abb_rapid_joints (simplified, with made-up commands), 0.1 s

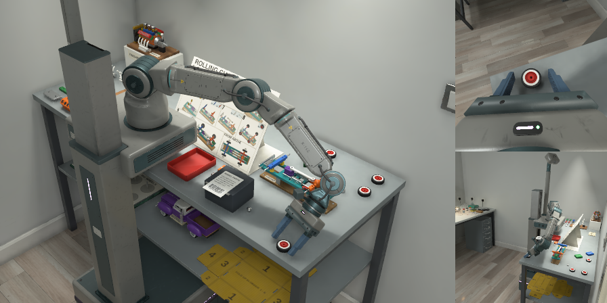R joints 71 81 -24 48 -16 75 -55, 26 -623 20, -67 21 -71, 29 96 1, 71. Torso joints 579. Base. Camera -931 -1278 1134, 61 56 -57, 68 -74 0
MoveAbsJ [70.9,81.3,-23.5,48.4,-16.0,75.1,-55.3], v10, fine, tool0;
g_MoveTo 70.9;
Set_torso [579.4];
Set_base [0.0,0.0,0.0];

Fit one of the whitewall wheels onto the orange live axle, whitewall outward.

MoveAbsJ [71.0,81.8,-23.5,48.0,-16.0,75.0,-55.2], v40, fine, tool0;
Set_base [0.1,0.0,0.0];
